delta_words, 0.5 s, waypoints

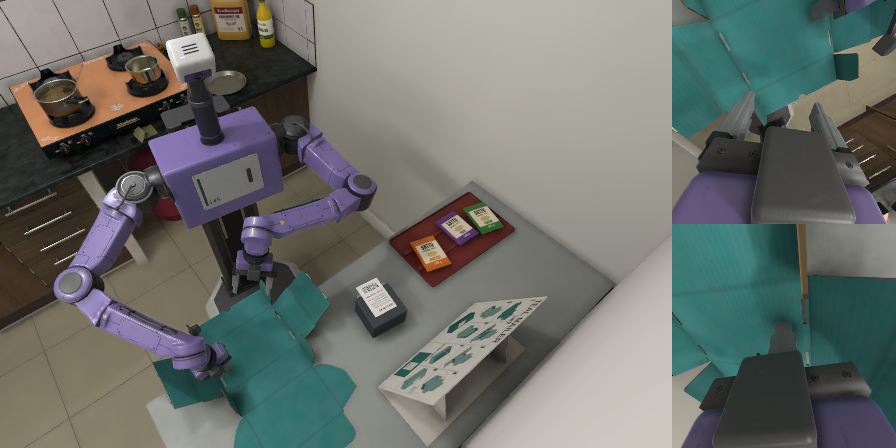R -324 1200 421, 21 96 16, -76 27 -59, 0. L -247 1046 594, -20 95 -24, -97 -22 -5, 80. Base. Camera 1215, 0 78 62, 100 1 0

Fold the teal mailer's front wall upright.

R down 17 near 1 tipaway 0 L left 48 down 64 away 6 tipnear 3 cw 28 tipright 24 open 14 B500500500
